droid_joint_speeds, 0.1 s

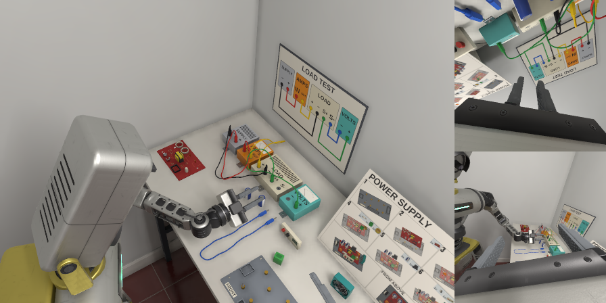R joints 51 36 -13 93 -49 87 -68, 424 -140 1270, -17 98 -7, 90 18 40, 110. L joints 3 41 -34 115 -57 -61 52, 499 302 997, 94 35 4, -30 73 61, 27. Torso joints 475. Base. Camera 253 -402 1961, 14 68 -72, 98 -20 0

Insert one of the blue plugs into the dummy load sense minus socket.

[0.00, 0.00, 0.00, -0.01, 0.00, 0.00, -0.01, 0.00, 0.18, -0.53, 0.45, 0.23, 1.54, -0.76, -0.41, 0.76, 0.000, 0.000, 0.000, 0.00]
